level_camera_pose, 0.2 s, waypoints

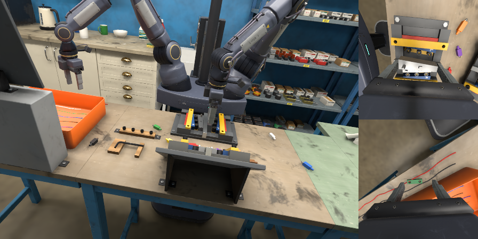R -440 398 874, 1 100 0, 82 -1 -57, 74. L 172 405 722, 0 100 1, -13 1 -99, 100. Base. Camera 487, 5 52 85, 100 -10 0
R390599468501600500582499443074 L543601430500600501487501401100 B500500500

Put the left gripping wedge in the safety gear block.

R383603466500600500581500442074 L543602430500600501487501401090
